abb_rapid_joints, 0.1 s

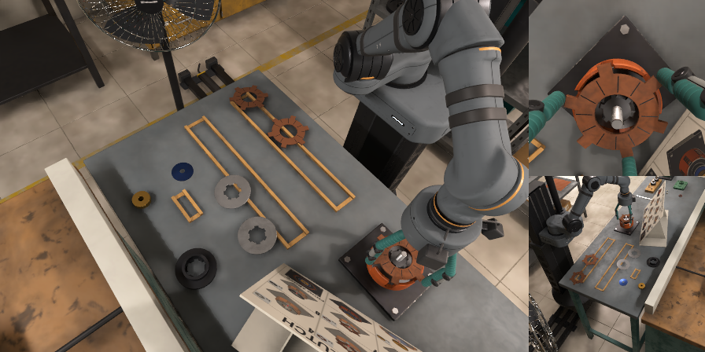R joints 4 -64 32 86 -20 74 40, 420 338 87, 0 0 -100, 1 100 0, 110. Torso joints 707. Base. Camera 787 338 752, -34 -39 -85, -79 62 3
MoveAbsJ [4.3,-64.0,32.1,85.6,-20.3,73.5,39.8], vmax, fine, tool0;
g_MoveTo 110.2;
Set_torso [707.5];
Set_base [0.0,0.0,0.0];

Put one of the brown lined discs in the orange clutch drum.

MoveAbsJ [5.0,-64.8,32.9,86.5,-19.4,71.0,40.6], vmax, fine, tool0;
g_MoveTo 100.6;
